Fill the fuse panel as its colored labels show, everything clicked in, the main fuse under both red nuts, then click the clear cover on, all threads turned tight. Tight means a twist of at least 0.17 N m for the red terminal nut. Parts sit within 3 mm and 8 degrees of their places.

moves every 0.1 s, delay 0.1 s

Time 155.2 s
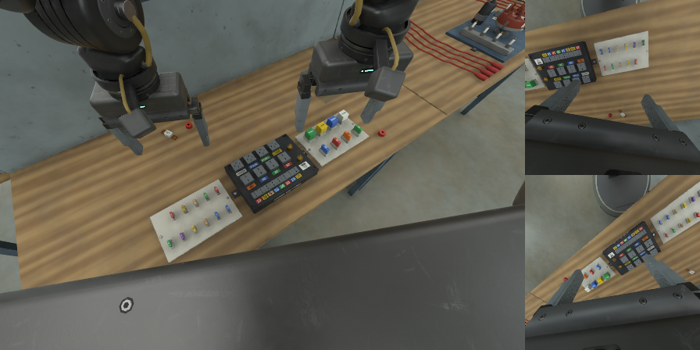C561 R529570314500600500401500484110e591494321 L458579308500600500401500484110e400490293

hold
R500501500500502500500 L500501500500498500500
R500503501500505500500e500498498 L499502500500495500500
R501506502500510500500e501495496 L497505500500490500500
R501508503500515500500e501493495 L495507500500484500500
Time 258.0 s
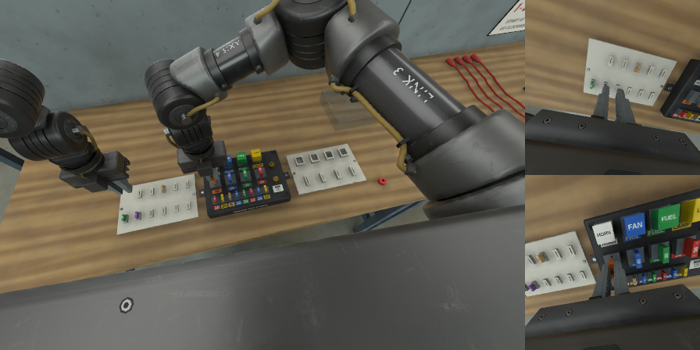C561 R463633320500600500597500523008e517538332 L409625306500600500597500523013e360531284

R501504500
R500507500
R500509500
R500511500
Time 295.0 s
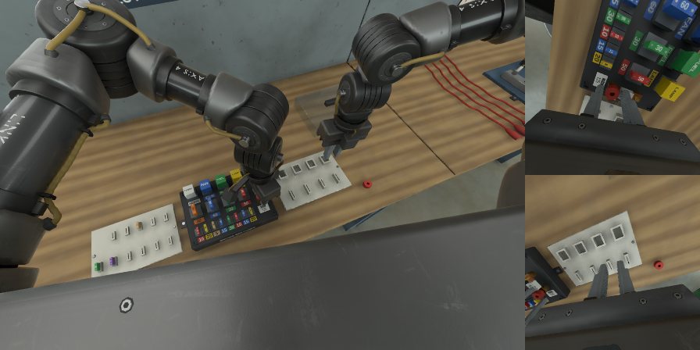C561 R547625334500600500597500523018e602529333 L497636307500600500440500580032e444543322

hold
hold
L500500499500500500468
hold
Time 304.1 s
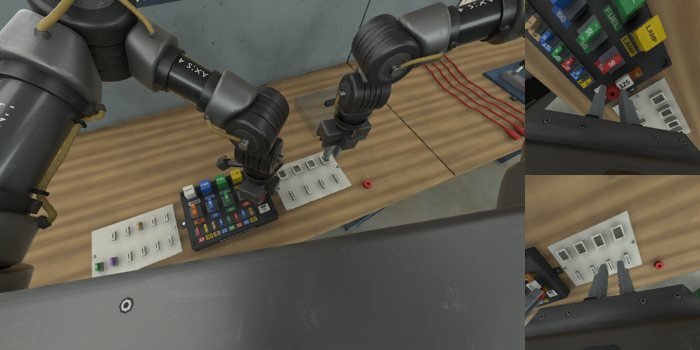C561 R547625334500600500597500523018e602529333 L497636307500600500555500584023e447535321

L500500499500557500500
L500500499500558500500e506489497
L500500499500557500500
L500500499500558500500
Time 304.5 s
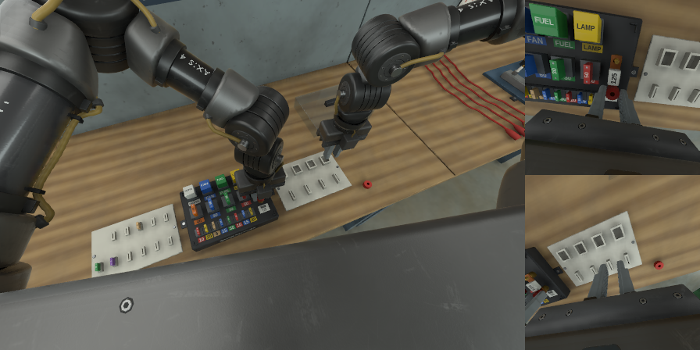C561 R547625334500600500597500523018e602529333 L497636307500600500598500518023e449531320

L500500499500558500500e502496499
L499500499500557500500e500500500
L499500499500557500500
L499500499500557500500
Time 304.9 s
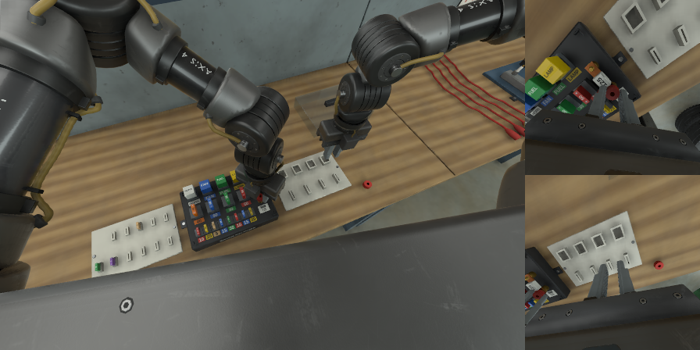C561 R547625334500600500597500523018e602529333 L497636307500600500580500440023e450529319

L499500499500557500500e498503501
L499500499500557500500
L499500500500558500500
L499500500500557500500e498501501
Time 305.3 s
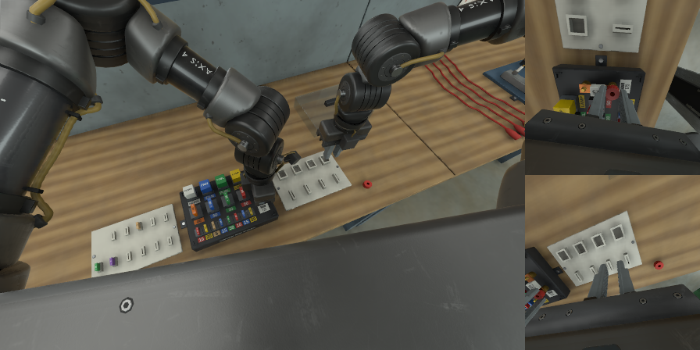C562 R547625334500600500597500523018e602529333 L498636307500600500511500401023e451529319

L499500500500557500500
L499500500500557500500
L499500500500557500500e498502501
L499500500500557500500e496506502
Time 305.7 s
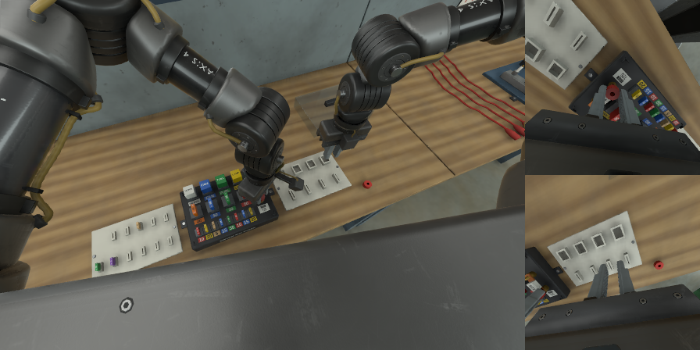C561 R547625334500600500597500523018e602529333 L498636307500600500435500424023e451528319

L499500500500558500500
L499500500500557500500
L499500500500553500500
L500500500500535500500
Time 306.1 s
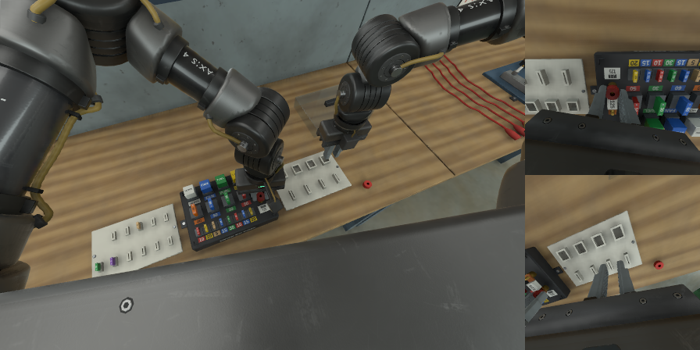C561 R547625334500600500597500523018e602529333 L497636307500600500400500495023e451528319

L500500500500515500500
hold
hold
L500500500500500500510
L500500500500500500509
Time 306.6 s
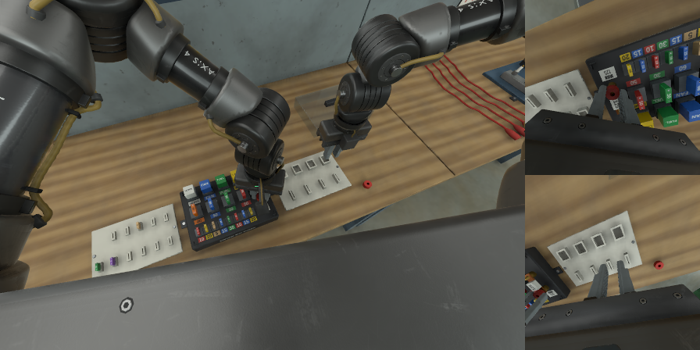C561 R547625334500600500597500523018e602529333 L497636307500600500401500517023e452527318

hold
hold
L500500500500497500500
L500500500500479500500
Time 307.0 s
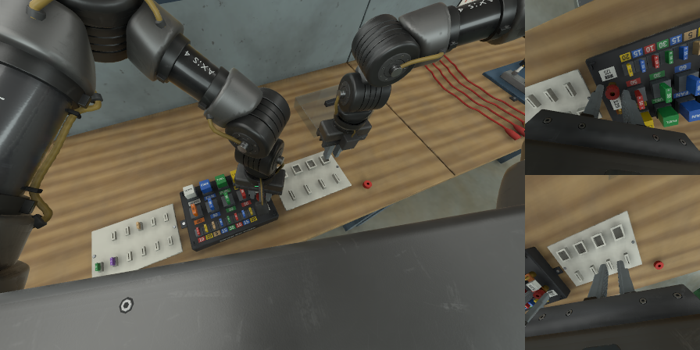C561 R547625334500600500597500523018e602529333 L497636307500600500401500517032e452527318

L500500500500459500500
L499500500500449499500
L499500500500447499500e493508503
L500499500500446500500
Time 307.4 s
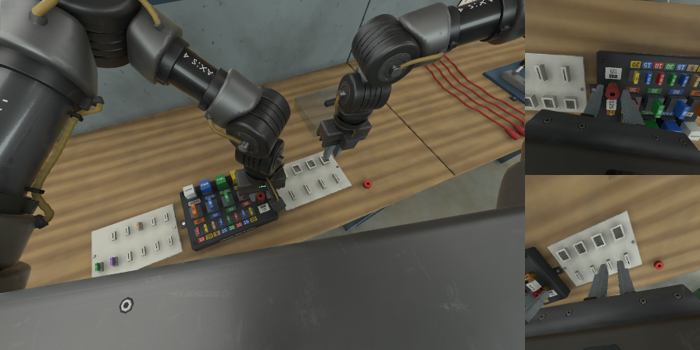C561 R547625334500600500597500523018e602529333 L497636307500600500405500470032e450529319

L500500500500447500500
L501500500500446500500
L500500500500446500500
L499499500500447500500e497505501
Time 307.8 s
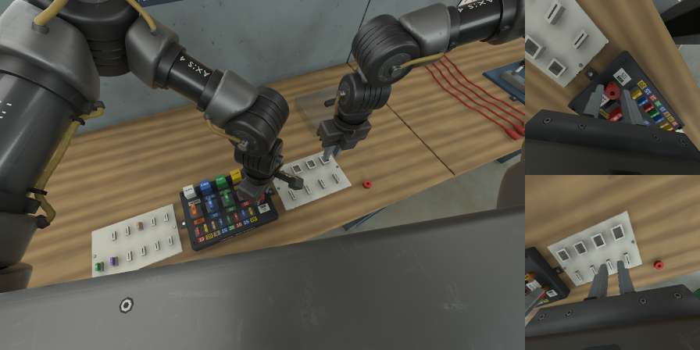C561 R547625334500600500597500523018e602529333 L497636307500600500453500412032e448533320

L499500500500447500500
L500500500500446500500
L501500500500447500500
L500500500500446500500
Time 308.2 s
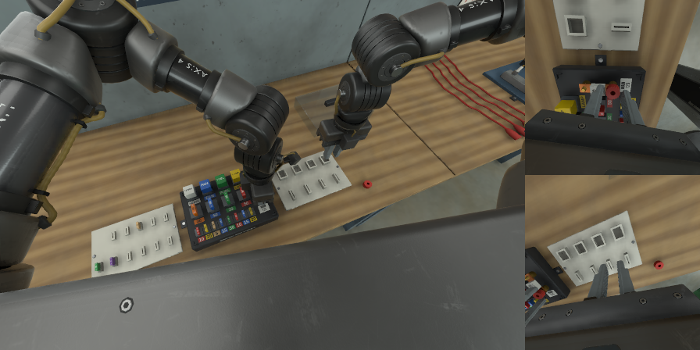C561 R547625334500600500597500523018e602529333 L497636307500600500527500404032e446536321

L500500499500446500500
L500499499500446500500
L500500500500447500500
L500500500500447500500e500506500
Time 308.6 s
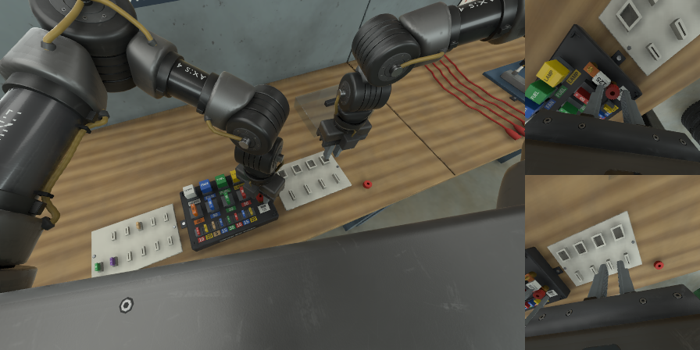C561 R547625334500600500597500523018e602529333 L497636307500600500587500450032e445540322

L499500500500450501500
L500500500500468500500
hold
L500499500500498500500
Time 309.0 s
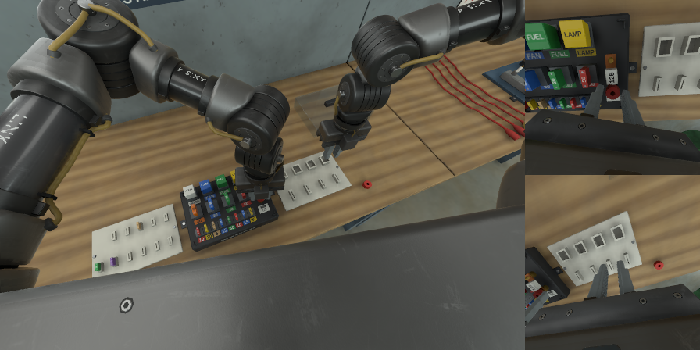C561 R547625334500600500597500523018e602530333 L497636307500600500599500512032e444543322

L500499499500500500468
hold
hold
hold
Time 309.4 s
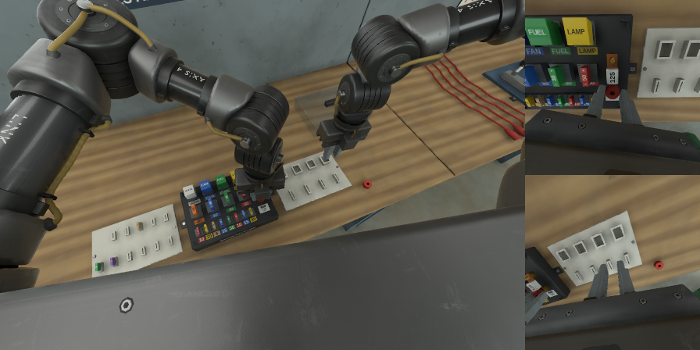C561 R547625334500600500597500523018e602530333 L497636307500600500599500515023e444543322

hold
hold
L500500500500522500500
L500500500500544500500
L500500500500554500500
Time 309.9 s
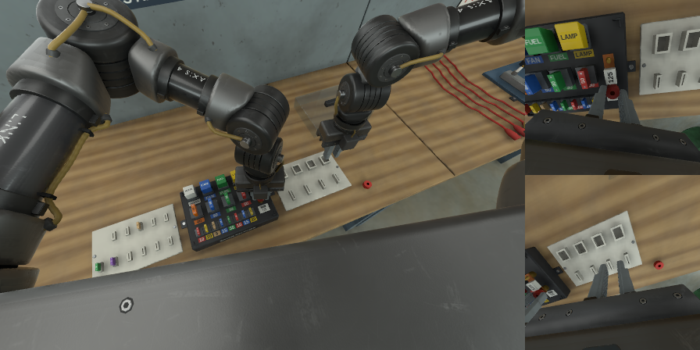C561 R547625334500600500597500523018e602530333 L497636307500600500600500494022e444543322

L500500500500554500500
L500501500500555500500e505489498
L500501500500555500500
L500501500500555500500
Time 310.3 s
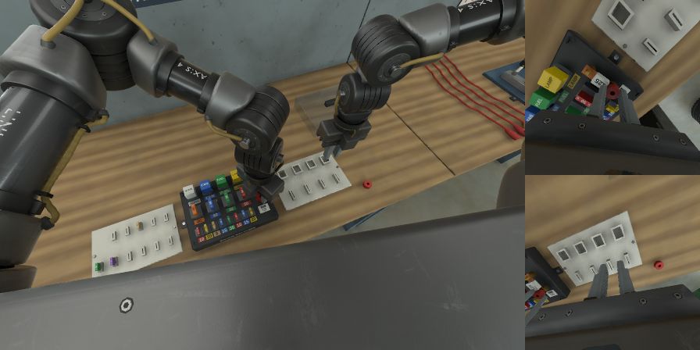C561 R547625334500600500597500523018e602529333 L497636307500600500567500426022e446539322

L500501500500555500500
L500501500500555500500
L500501500500555500500
L500501500500554500500
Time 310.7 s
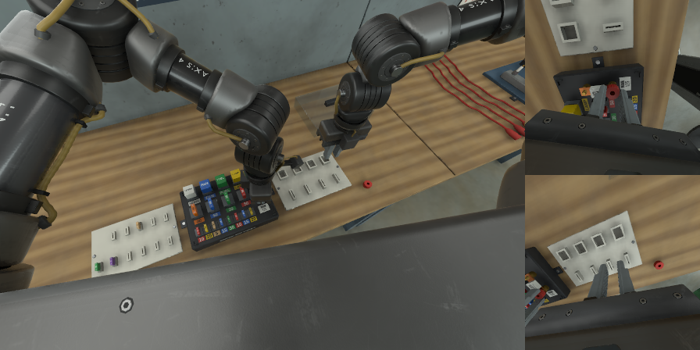C561 R547625334500600500597500523018e602529333 L497636307500600500495500400022e447535321

L500501500500554500500e507489497
L500501500500553500500
L500501500500550500500
L500501500500544500500
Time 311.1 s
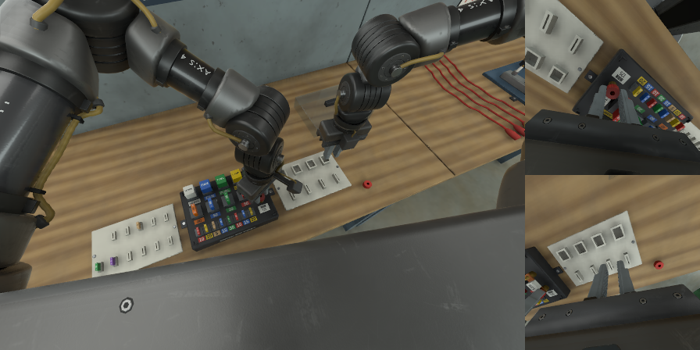C561 R547625334500600500597500523018e602529333 L497636307500600500428500430023e449531320

L500500500500537500500
L499500500500524500500
hold
L500500499
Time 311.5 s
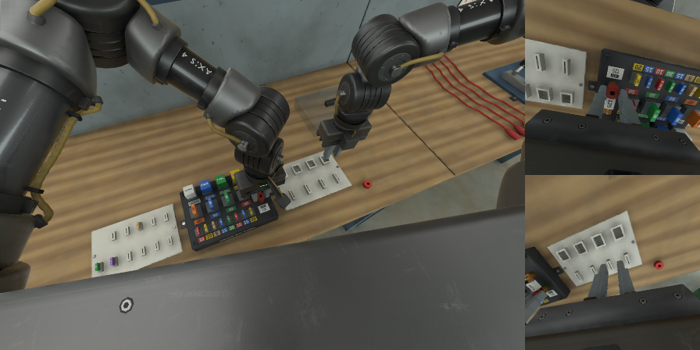C561 R547625334500600500597500523018e602529333 L497636307500600500406500466023e450529319

hold
hold
L500500499500501500510
L500500499500501500509
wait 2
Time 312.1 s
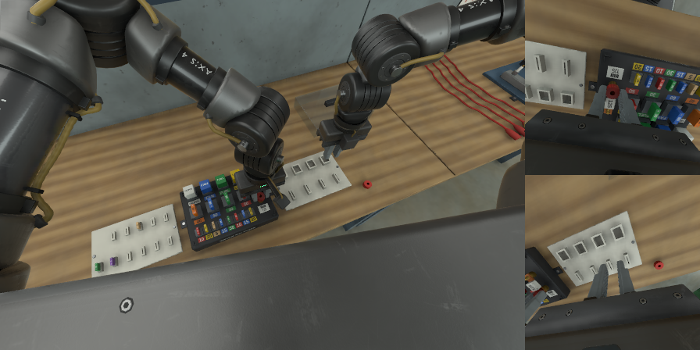C561 R547625334500600500597500523018e602529333 L497636307500600500406500467030e450529319

hold
hold
R501497499500499500500 L499496500
R503491499500498500500 L498488500500499500500
R508491497500495500500 L490480499500495500500
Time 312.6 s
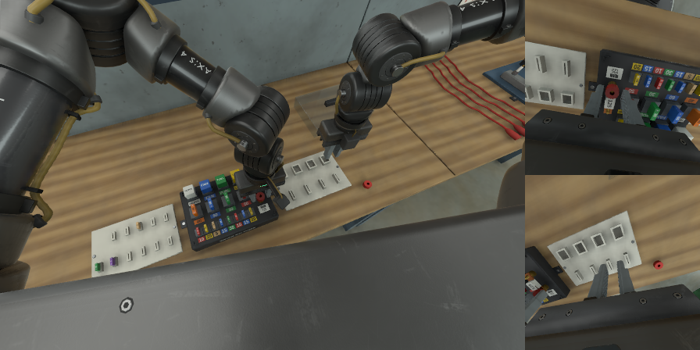C561 R548624334500600500597500524018e602529333 L497635307500600500405500467032e450528319

R517499494500489500500 L476477498500489500500
R524508491500484500500 L463481497500484500500
R527512491500482500500 L456490497500482500500
R528513491500482500528 L455496497500481500500e458493499
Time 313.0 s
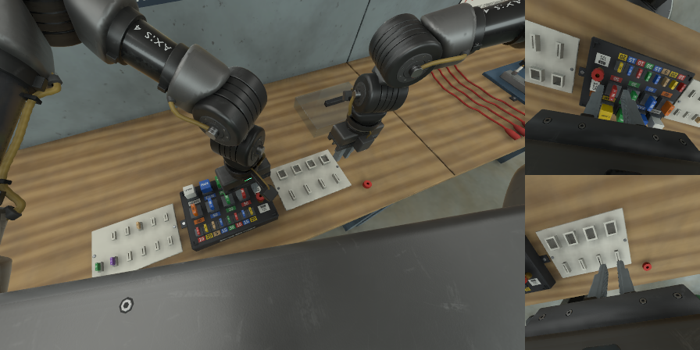C561 R555625331500600500592500540018e608529330 L486627306500600500412500452032e440522319

R528512492500482500500 L455498496499480500500e458494497
R529512491500482500500 L454498496500480500500
R528513490500482500500 L454498496500480500500
R528513490500481499500 L454498496500480501500
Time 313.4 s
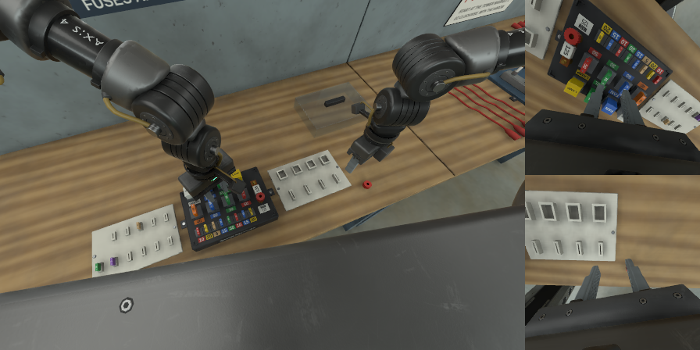C561 R567630328500600500578500562046e620535323 L467626304501600501429501429032e422520317

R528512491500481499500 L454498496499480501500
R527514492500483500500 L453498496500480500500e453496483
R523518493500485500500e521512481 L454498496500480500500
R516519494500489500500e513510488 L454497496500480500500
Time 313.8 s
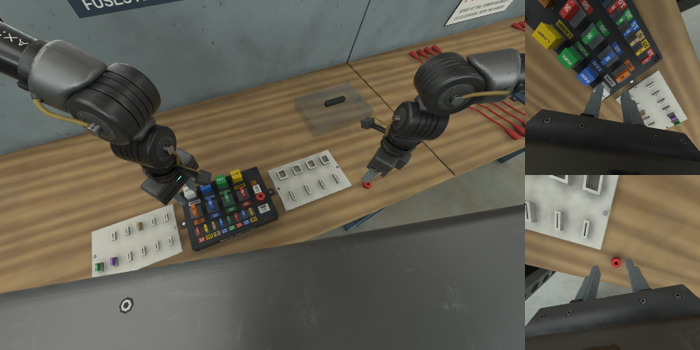C561 R578636324500600500560500580046e631540314 L448625303500600500453501412032e403519312

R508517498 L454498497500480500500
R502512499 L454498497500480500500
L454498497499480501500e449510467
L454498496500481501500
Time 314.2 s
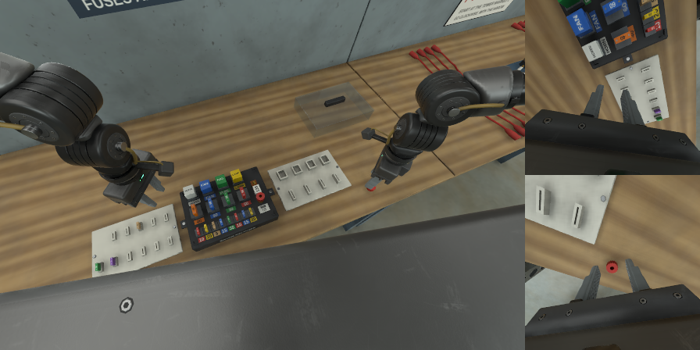C561 R582642323500600500554500584046e634544312 L429624301501600500480500402032e382519301

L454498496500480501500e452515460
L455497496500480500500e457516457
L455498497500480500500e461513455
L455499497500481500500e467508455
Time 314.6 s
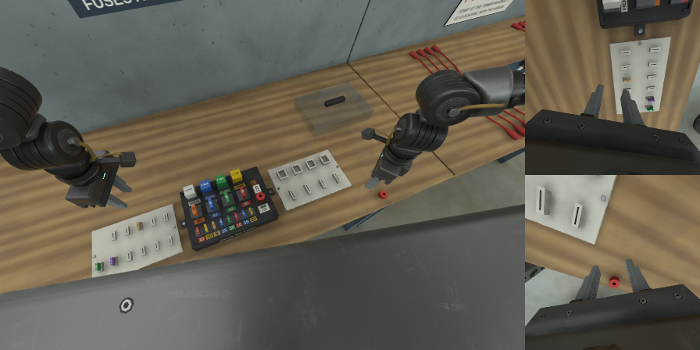C561 R582642323500600500554500584046e634544312 L410623300500600500509500400032e362525284

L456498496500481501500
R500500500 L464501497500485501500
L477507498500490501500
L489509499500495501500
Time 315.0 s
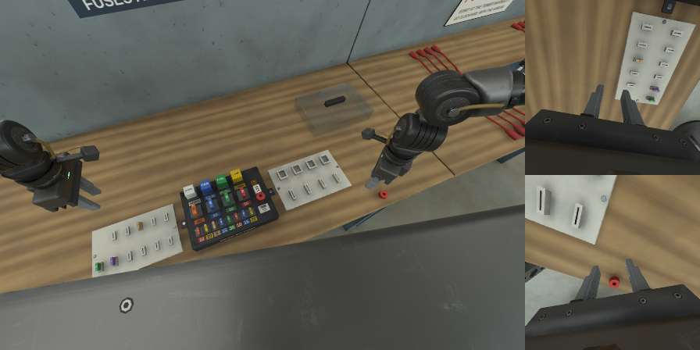C561 R582642323500600500554500584046e634544312 L394624298500600500532500405032e350528267

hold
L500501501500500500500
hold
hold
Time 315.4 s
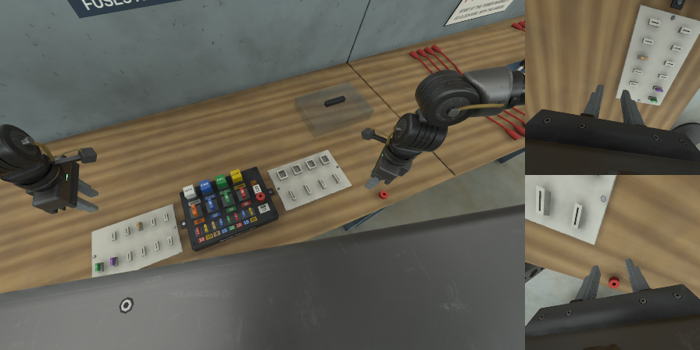C561 R581642323500600500554500584046e633544312 L392625298500600500535500406032e349530265

R502494498
R507489494
R518491484
R527497476
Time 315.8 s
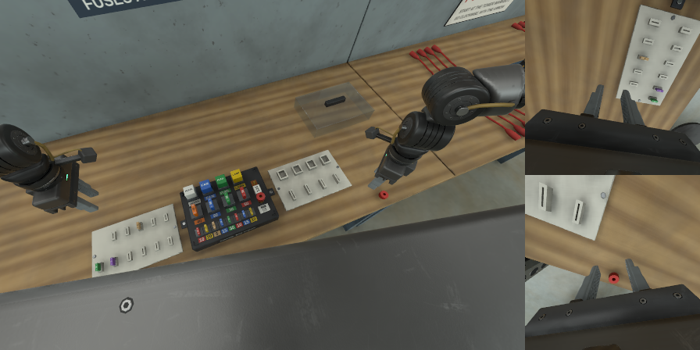C562 R584639321500600500554500584046e635543310 L392625298500600500535500406032e349530265

R523505479
R514510488
R505508497
R501504500
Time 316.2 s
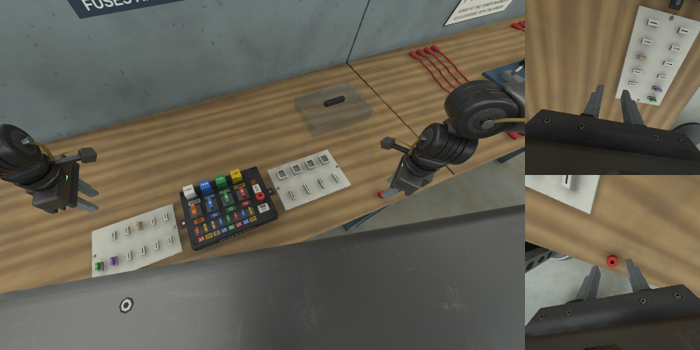C561 R591642315500600500554500584046e643546299 L392625298500600500535500406032e348530265

hold
hold
hold
hold
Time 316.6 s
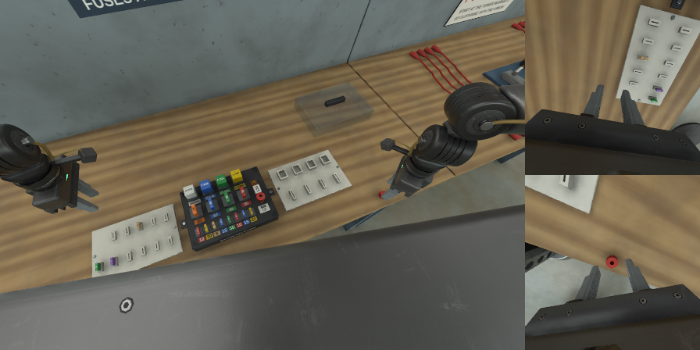C561 R592642315500600500554500584046e643546299 L392625298500600500535500406032e349530265

R499508499
R499515498
R500516498e500511501
R501511499
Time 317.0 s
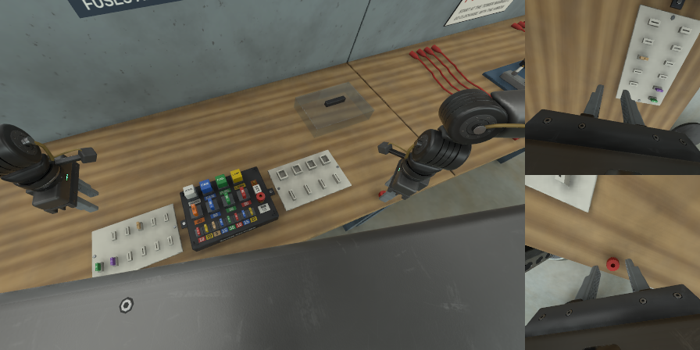C561 R592646314500600500554500584046e643548299 L392625298500600500535500406032e349530265

R501507499
R500504500
hold
hold
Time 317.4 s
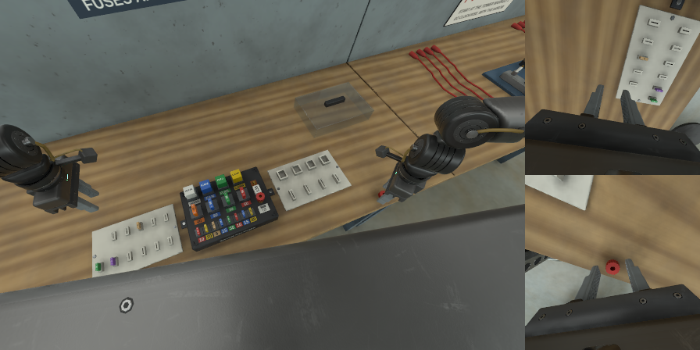C561 R592649314500600500554500584046e643551299 L392626298500600500535500406032e349530265

R500500500500500500460
R500500499500500500460
R500500499500500500460
R500500500500500500461
hold
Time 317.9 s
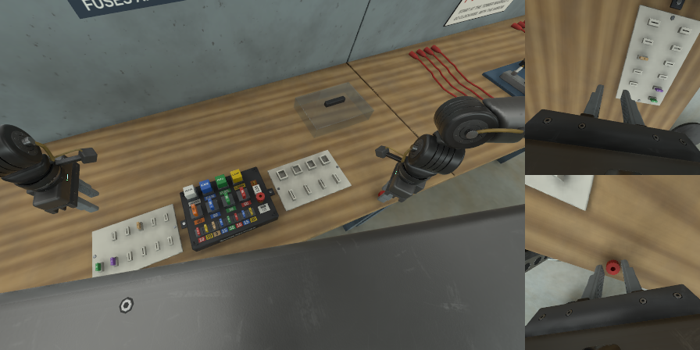C561 R591649314500600500554500584024e643551300 L392626298500600500535500406032e349530265

hold
hold
hold
R499492500500499500500
R495485502500497500500
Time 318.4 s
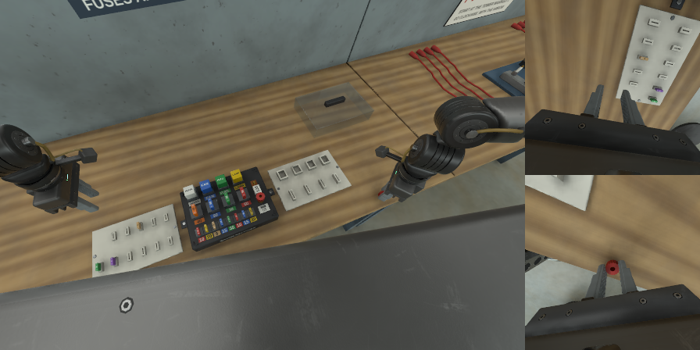C561 R592649314500600500554500584023e643551300 L392626298500600500535500406032e349530265

R481484508500492500500
R468488514500486500500
R459491517500482500500
R456492517500481500500e459491545
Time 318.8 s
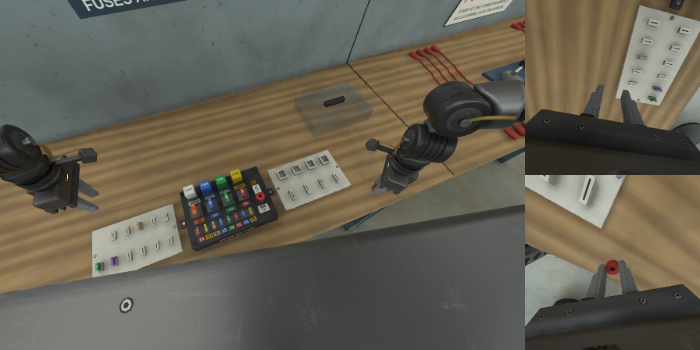C561 R582643318500600500542500591023e638548307 L392626298500600500535500406032e349530265

R456492515500481500500e457489542
R457492512500481500500
R457493510500481501500
R456493509500481501500
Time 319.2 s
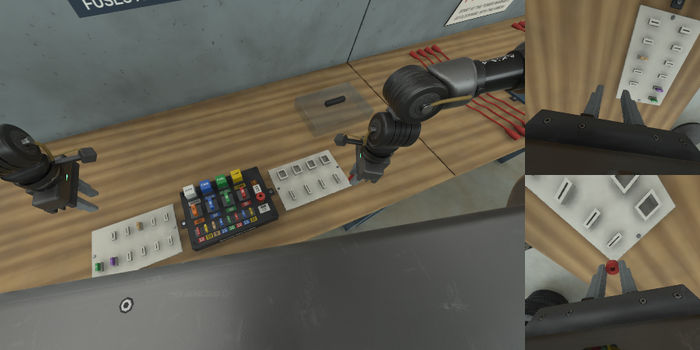C561 R564639324500600500515500599023e621544324 L392625298500600500535500406032e349530265

R456493508500481500500
R456492506500481500500
R456492504500481500500e452492520
R456492502500481501500e453491516
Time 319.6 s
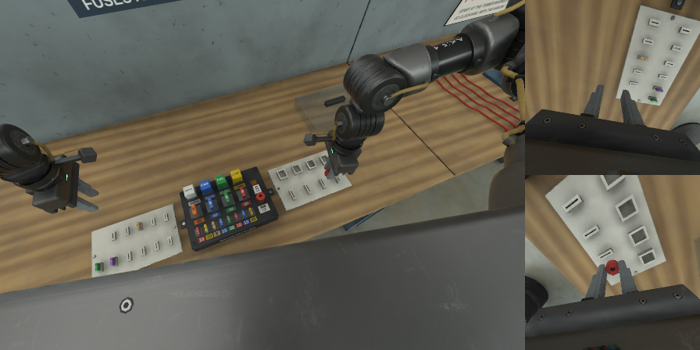C561 R546636327500600500488500599023e602542335 L392625298500600500535500406032e349530265

R456493500500481501500
R456493499500481500500
R455492498500481500500
R455492496500481500500
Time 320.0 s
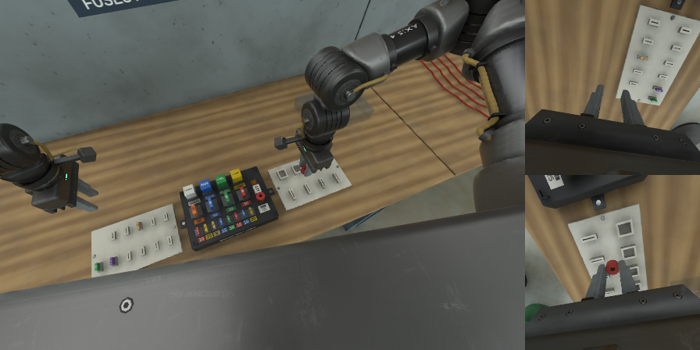C561 R527633327500600500461500592023e582538341 L392625298500600500535500406032e349530265

R455492493500481501500
R456493491500481501500
R456493490500481501500
R456494489500481500500e451493496
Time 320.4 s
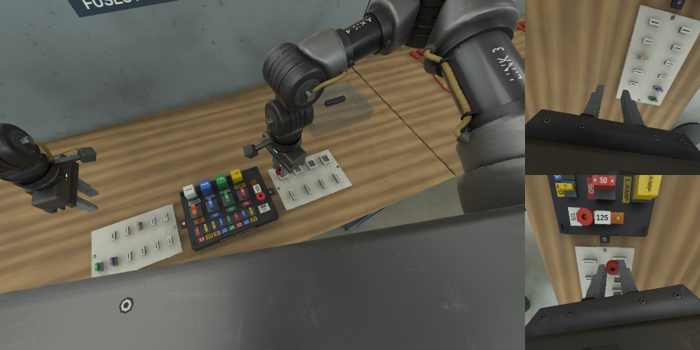C561 R509630324500600500437500578023e563536343 L392625298500600500535500406032e349530265

R459497489500482500500e454493494
R465501489500485500500e464498495
R479508493500491501500
R493512497
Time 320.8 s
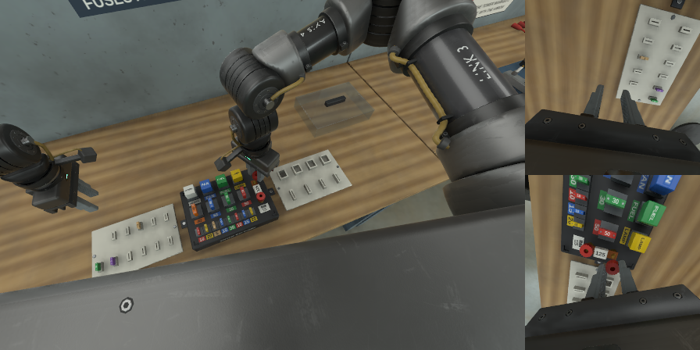C561 R493630319500600500421500561023e546535341 L392625298500600500535500406032e349530265

R501509500
R501504500500500500500
R500500500
hold
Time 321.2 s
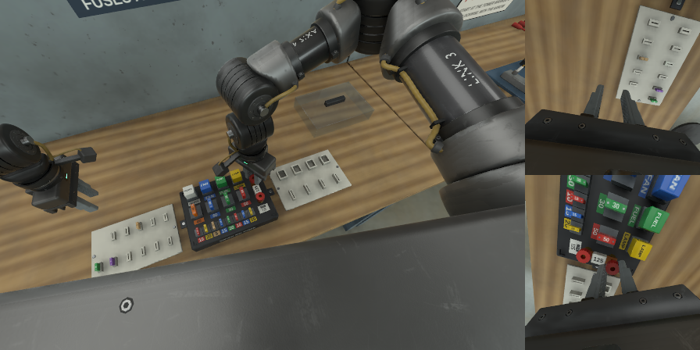C561 R492633319499600500420500560023e543538341 L392625298500600500535500406032e349530265

hold
hold
L501500500
hold
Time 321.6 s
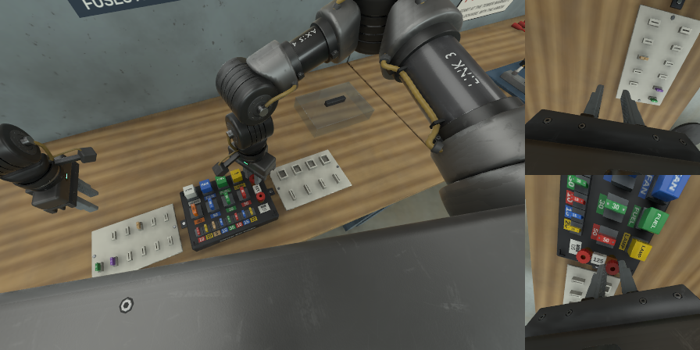C561 R492633319500600500420500560023e543537341 L392625298500600500535500406032e349530265

hold
R501501499
R501503499
R501504499
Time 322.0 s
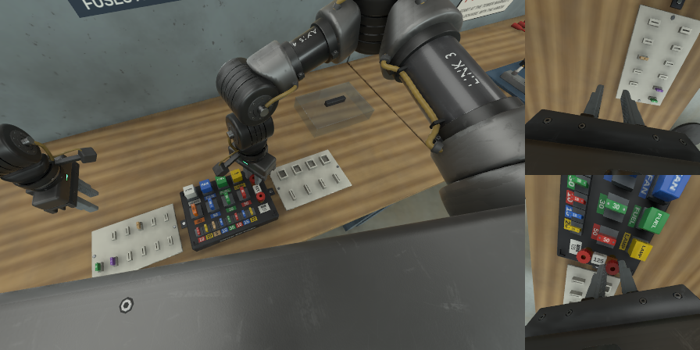C561 R493633319500600500420500560023e543538341 L392625298500600500535500406032e349530265

R501504499
R501503500
R500503500500504500500
R500502500500522500500
